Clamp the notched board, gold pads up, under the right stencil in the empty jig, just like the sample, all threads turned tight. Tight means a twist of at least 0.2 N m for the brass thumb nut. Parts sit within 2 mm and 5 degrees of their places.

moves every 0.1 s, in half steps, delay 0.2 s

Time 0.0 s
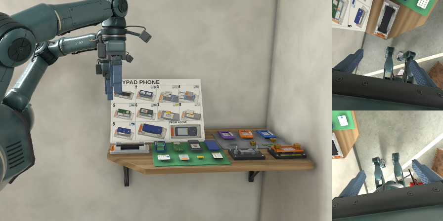C514 R467538459500600501524501403110e424504401 L446559538499600500525500403110e378519565

hold
R500496500 L500496500
R500484500e500484500 L500484500e500484500
R500468500e500466500 L500468500e500468500
R500456500e500456500 L500456500e500456500
R500448500e500456504 L500448500e500454498
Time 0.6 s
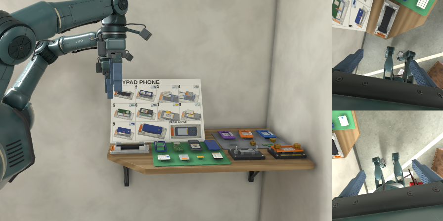C514 R467535459500600501524501403110e424503401 L446557538499600500525500403110e378518565

R500450500e500458504 L500448500e502456498
R500456500e500460500 L500456500e500458500
R500458500e500460500 L500460500e500458500
R500460500e500458500 L500460500e500458500
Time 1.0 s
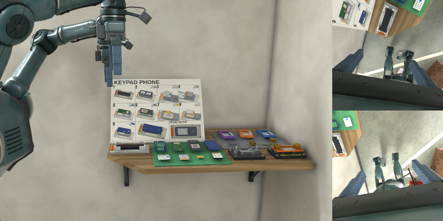C514 R467525459500600501524501403110e424493401 L446546538499600500525500403110e378508565

R500460500e500458500 L500458500e500458500
R500460500e500458500 L500460500e500458500
R500460500e500458498 L500462500e500460502
R500468500e500458496 L500470500e500462504
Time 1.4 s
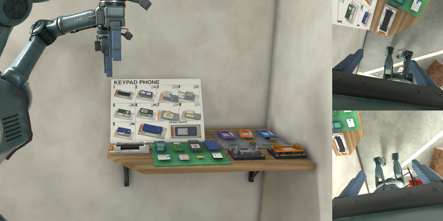C514 R467517459500600501524501403110e424485401 L446538538499600500525500403110e378499565

R500482500e500470494 L500484500e500474504
hold
hold
L500498500
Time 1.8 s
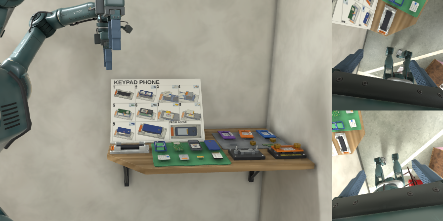C514 R467510459500600501524501403110e424476401 L446532538499600500525500403110e378491565

hold
hold
B501499502
B502497506
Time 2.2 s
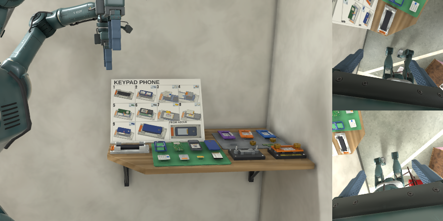C514 R467510459500600501524501403110e424476401 L446532538499600500525500403110e378491565

B504494513
B507490519
B510486526
B512483532
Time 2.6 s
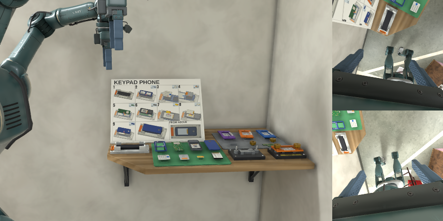C514 R468510461500600501527501404110e426476401 L445532538499600500528500404110e377491564

B514481538
B517479543
B519476549
B521473554
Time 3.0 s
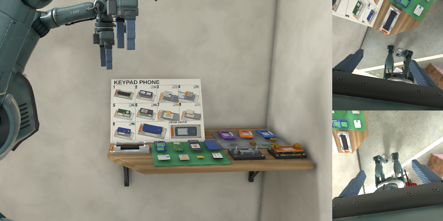C514 R474510465500600501536501407110e437476402 L444532541499600500537500407110e374491560

B522471558
B524469562
B525468566
B527466569
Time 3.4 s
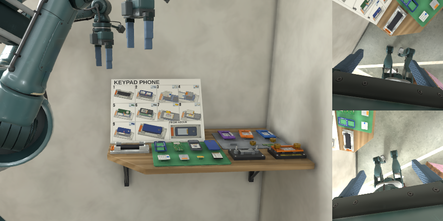C514 R482510474500600501549501413110e456476406 L441532544500600500550500413110e368491552

B528465572
B529463574
B530463576
B530463577
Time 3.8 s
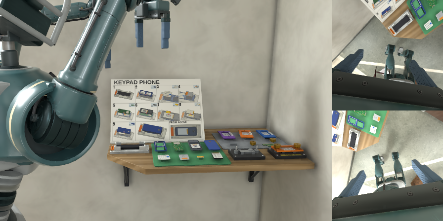C514 R491510489499600501568501427110e479476415 L435532548500600500569500427110e363491541

B530463577
B530462576
B530462576
B530463575
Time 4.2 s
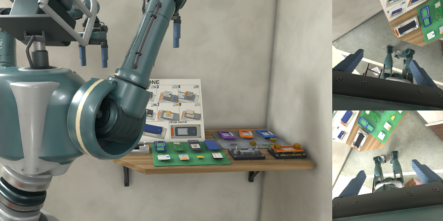C514 R497510506499600500583501444110e501476431 L429532550500600500584500445110e360491527

B529464574
B528465572
B527466569
B525468565
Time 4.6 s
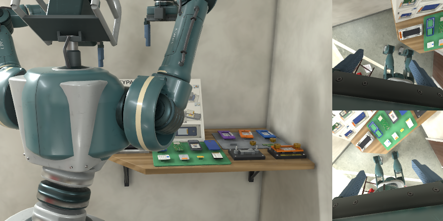C514 R499510521499600500592501462110e520476452 L424532551500600500593500463110e361491513

B524470561
B522472558
B520474553
B518476548
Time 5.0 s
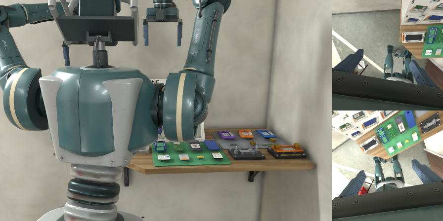C514 R497510538499600500598501483110e532476473 L417532551500600499599500484110e364491502

B516479542
B514482537
B511484531
B509487525
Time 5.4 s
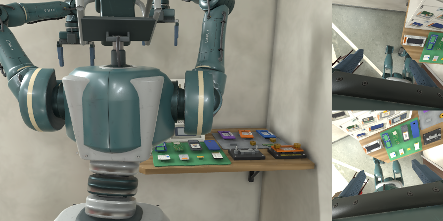C514 R494510548499600500600501495110e538476489 L413532550500600499600500496110e367491493

B507491518
B504494511
B502497505
hold
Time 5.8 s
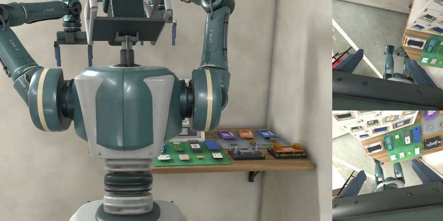C514 R492510554499600500600501503110e540476499 L411532550500600499600500504110e370491489

hold
hold
R508500500500502500460
R522500501500508500460e522506505
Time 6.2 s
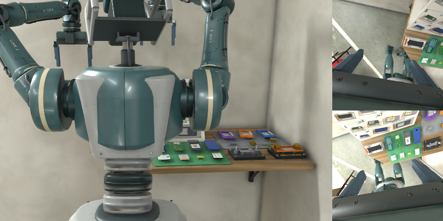C514 R492510554499600500600501504110e540476500 L411532550500600499600500505110e370491489

R548504505500518500460e550514513
R576512510500528500460e570520510
R598532511500534500460e590528506
R606554511500538500466e600540503
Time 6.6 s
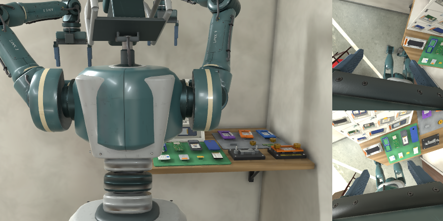C514 R499511555499600500600501495087e546478501 L411532550500600499600500505110e370491489

R608574511500540500500e602548499
R608584513500540500500e600558497
R610590511500538498500e594562494
R608590511500538498500e588570492
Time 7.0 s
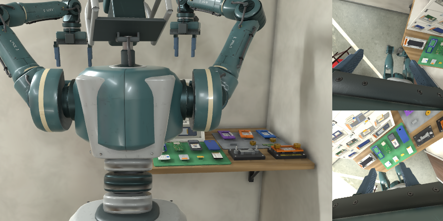C514 R522524557499600500594501467051e566486501 L411532550500600499600500505110e370492489

R608590511500540500500e580572488
R608590513500540500500e574578486
R608590513500538500500
R608590513500538500500e555576479
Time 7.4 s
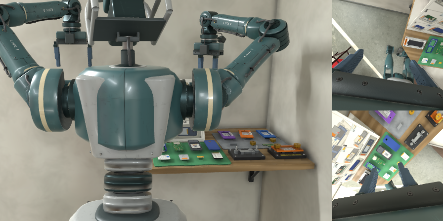C514 R545543560499600500580501440048e586500499 L411532550500600499600500505110e370491489

R608590513500540500500e547576479
R608590513500540498500e541576479
R608590513500540498500e533568479
R608590513500538500500e525560479
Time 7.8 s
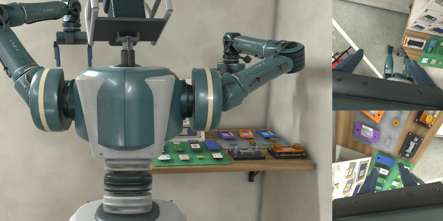C514 R569563562499600500560500420048e598517495 L411532550500600499600500505110e370492489

R608590513500538500500e518552486
R606590513500538498500e514548488
R602590513502538498500
R594588512502534500500
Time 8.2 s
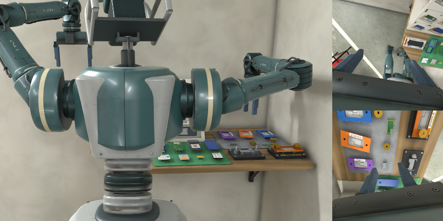C514 R592583565499600499534500406048e604531491 L411532550500600499600500505110e370492489

R570576510502526500500
R544560507500516500500
R520536505500508498500
R506518504
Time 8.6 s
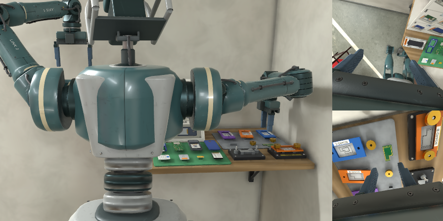C514 R610600566500600500512500401048e605537491 L411532550500600499600500505110e370491489

R500506502502500500500e502512500
Re502510498
hold
hold
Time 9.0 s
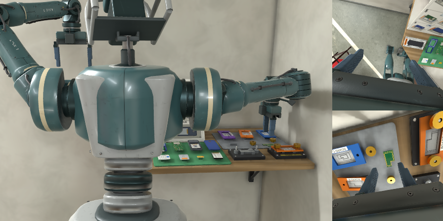C514 R612604566500600500510500400048e605539493 L411532550500600499600500505110e370491489

hold
hold
R502502498500500500492
R506506494
R508518492500502500500
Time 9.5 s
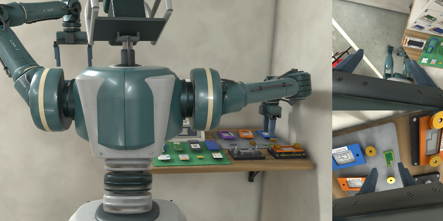C514 R612604566500600500510500400048e605539492 L411532550500600499600500505110e370491489

R506532494
R504542496
R502544498
R500538500
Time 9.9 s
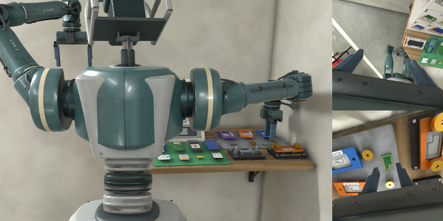C514 R613608565500600500509500400040e605540492 L411532550500600499600500505110e370491489

R498528500
R498516500
hold
R500502500
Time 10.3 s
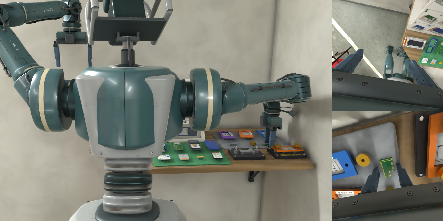C514 R613616565500600500509500400040e605542493 L411532550500600499600500505110e370491489

R500500500500500500482
hold
hold
hold
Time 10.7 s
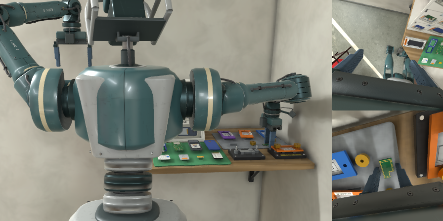C514 R613617565500600500509500400033e605542493 L411532550500600499600500505110e370491489

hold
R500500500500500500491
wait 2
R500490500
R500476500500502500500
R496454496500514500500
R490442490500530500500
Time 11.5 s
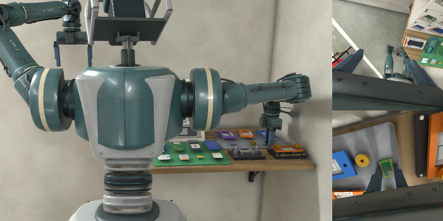C514 R613616565500600500509500400027e605542493 L411532550500600499600500505110e370491489

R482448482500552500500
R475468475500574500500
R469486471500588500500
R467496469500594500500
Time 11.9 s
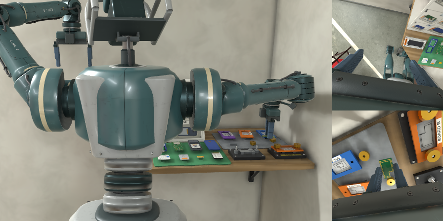C514 R611606563500600500487500401028e606541488 L411532550500600499600500505110e370491489

R467500469500594502500
R467502469500594502500
R467502469498596500500
R467500471498596500500
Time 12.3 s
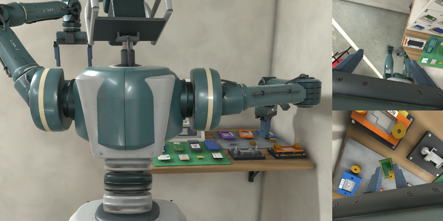C514 R604604556500600500428501430027e608543481 L411532550500600499600500505110e370491489

R467500469500594500500
R467500469500594500500
R467500469500596502500
R467500469500596502500
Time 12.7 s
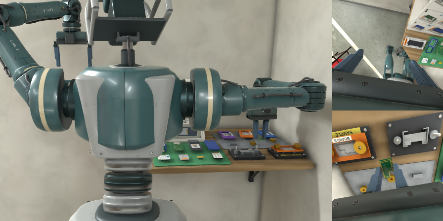C514 R598604551500600500401500484027e609545476 L411532550500600499600500505110e370491489

R467502469500594500500
R467500469500594500500e499512480
R467500471500594500500e502514482 Le502502500
R469500471500592502500e498512482
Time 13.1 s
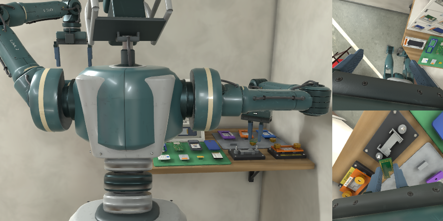C514 R590604543500600500419500559027e610546471 L411532550500600499600500505110e370491489

R473500475500580502500e500506486
R477502479500564500500e498506492
R486500488500540500500
R494498494500520500500
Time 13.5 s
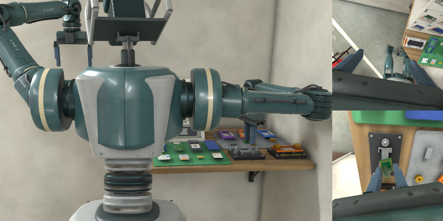C514 R584604538500600500465500594027e610549467 L411531550500600499600500505110e370491489

hold
hold
hold
R498506502500502500500
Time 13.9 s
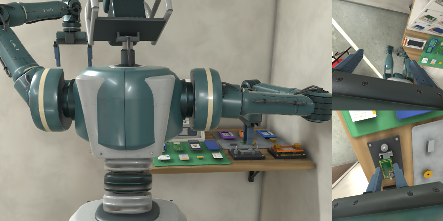C514 R581604535500600500490500600027e610550466 L411532550500600499600500505110e370491489

R498510502
R498520502
R498528502
R500530502
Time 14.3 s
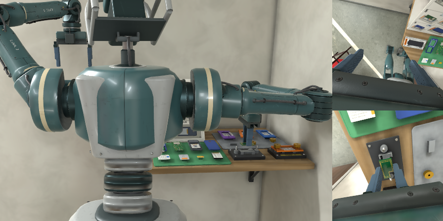C514 R581605536500600500491500600027e610549466 L411532550500600499600500505110e370491489

R500524500
R500516500
R500510500
hold
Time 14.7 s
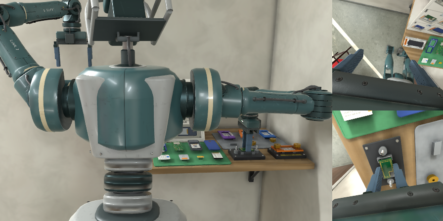C514 R581611536500600500491500600027e610549467 L411532550500600499600500505110e370491489

R500504500
hold
hold
R500500500
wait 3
R500500500500500500513
hold
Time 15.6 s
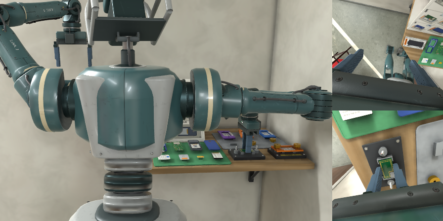C514 R581612536500600500491500600027e610549467 L411532550500600499600500505110e370491489

hold
hold
R500498500
R500490500
R500478504500500500536
